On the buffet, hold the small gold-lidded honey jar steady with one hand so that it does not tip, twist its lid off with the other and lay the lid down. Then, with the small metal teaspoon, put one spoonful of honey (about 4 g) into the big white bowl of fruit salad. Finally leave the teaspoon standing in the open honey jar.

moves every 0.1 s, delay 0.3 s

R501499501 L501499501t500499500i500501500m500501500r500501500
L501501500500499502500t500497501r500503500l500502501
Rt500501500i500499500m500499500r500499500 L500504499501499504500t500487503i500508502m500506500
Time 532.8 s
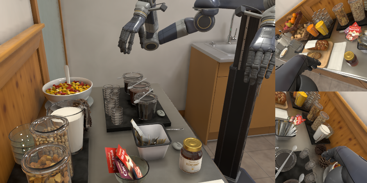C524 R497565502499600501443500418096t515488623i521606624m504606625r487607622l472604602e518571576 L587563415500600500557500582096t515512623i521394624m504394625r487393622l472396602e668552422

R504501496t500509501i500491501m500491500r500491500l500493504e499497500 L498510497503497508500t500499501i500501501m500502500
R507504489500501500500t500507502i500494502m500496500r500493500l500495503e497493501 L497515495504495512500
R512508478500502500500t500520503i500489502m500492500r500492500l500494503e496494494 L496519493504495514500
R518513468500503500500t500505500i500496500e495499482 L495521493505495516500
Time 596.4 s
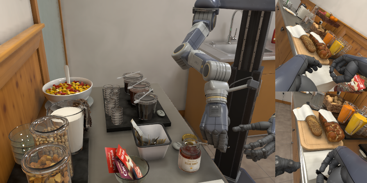C524 R564614389518598492456501410000t518534607i519554607m507545565r490542557l478541552e553570495 L580611399403526505505500600088t515505624i521402625m504402625r487401621l472401605e692609471

R501505502507499516500
R500503502506500514500
R499500502505500510500
R499495502503500506500t500505497
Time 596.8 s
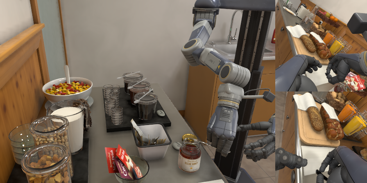C524 R564617389495600505456502410000t518534607i519554607m507545565r490542557l478541552e562564489 L581611398403526505505500600088t515505624i521402625m504402625r487401621l472401605e692609471

R500494503
hold
hold
hold
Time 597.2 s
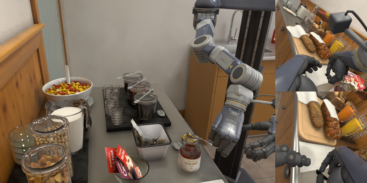C524 R564616389485598510456502410000t518534607i519554607m507545565r490542557l478541552e568561486 L581611398403526505505500600088t515505624i521402625m504402625r487401621l472401605e692609471

R500499502
hold
hold
hold
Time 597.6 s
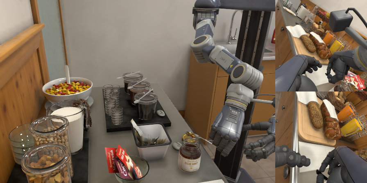C524 R563616389485598510455502410000t518535607i519554607m507545565r490542557l478541552e568561486 L580611399403526505505500600088t515505624i521402625m504402625r487401621l472401605e692609471

hold
hold
hold
hold
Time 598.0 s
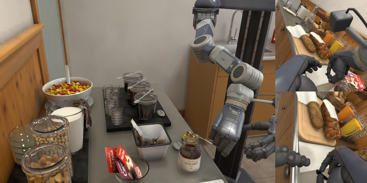C524 R563616389485598510456502410000t518535607i519554607m507545565r490542557l478541552e568561486 L581611399403526505505500600088t515505624i521402625m504402625r487401621l472401605e692609471

hold
hold
hold
hold
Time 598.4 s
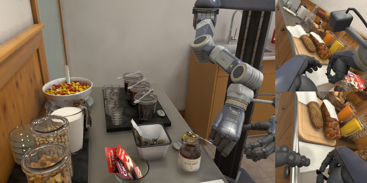C524 R564616389485598510456502410000t518535607i519554607m507545565r490542557l478541552e568561486 L581611399403526505505500600088t515505624i521402625m504402625r487401621l472401605e692609471

R497497504500501500500
R493494507
R486491512500502499500
R480488516499504498500
